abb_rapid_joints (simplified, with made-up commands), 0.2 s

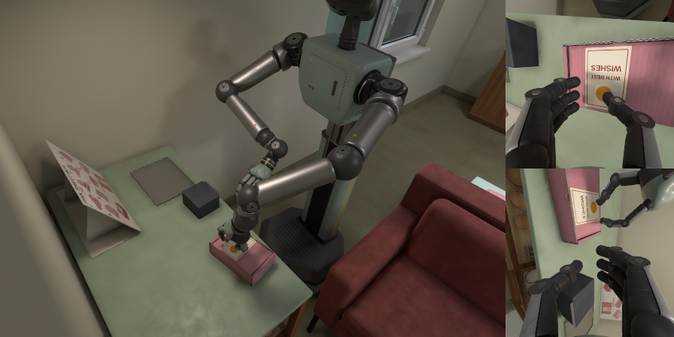R joints 62 19 -110 111 16 -77 84, 519 75 929, 79 23 -57, 56 15 82, 21, tips 0 -20 145, 23 19 147, 0 18 147, -23 18 146. L joints 81 26 -102 51 -65 25 38, 644 187 884, -7 -37 -92, -18 92 -36, 35, tips 0 29 146, 23 -23 146, 0 -23 146, -23 -23 146. Torso joints 812. Base. Camera 1029 762 1824, -46 -60 -65, -82 56 7
T_ROB_R: MoveAbsJ [62.0,19.3,-110.4,111.0,16.1,-77.2,84.5], v10, fine, tool0;
T_ROB_R: g_MoveTo 20.7;
T_ROB_R: Set_thumb [0.0,-20.2,145.1];
T_ROB_R: Set_index [23.0,18.5,146.5];
T_ROB_R: Set_middle [0.0,18.2,146.9];
T_ROB_R: Set_ring [-23.0,18.2,146.3];
T_ROB_L: MoveAbsJ [80.5,26.1,-102.5,51.5,-64.6,24.7,38.5], v10, fine, tool0;
T_ROB_L: g_MoveTo 34.7;
T_ROB_L: Set_thumb [0.0,29.1,145.7];
T_ROB_L: Set_index [23.0,-22.8,146.2];
T_ROB_L: Set_middle [0.0,-23.2,146.2];
T_ROB_L: Set_ring [-23.0,-23.2,146.3];
Set_torso [811.9];
Set_base [0.0,0.0,0.0];

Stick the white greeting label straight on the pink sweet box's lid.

T_ROB_R: MoveAbsJ [62.0,19.4,-110.3,111.0,16.1,-77.1,84.5], v10, fine, tool0;
T_ROB_R: g_MoveTo 20.4;
T_ROB_R: Set_thumb [0.0,-20.7,145.2];
T_ROB_R: Set_index [23.0,18.7,146.5];
T_ROB_R: Set_middle [0.0,18.1,147.0];
T_ROB_R: Set_ring [-23.0,18.4,146.2];
T_ROB_L: MoveAbsJ [82.1,27.6,-102.8,65.6,-68.0,8.0,52.7], v300, fine, tool0;
T_ROB_L: g_MoveTo 31.1;
T_ROB_L: Set_thumb [0.0,25.9,144.5];
T_ROB_L: Set_index [23.0,-22.9,146.3];
T_ROB_L: Set_middle [0.0,-23.3,146.2];
T_ROB_L: Set_ring [-23.0,-23.3,146.2];
Set_base [0.0,-0.1,0.0];
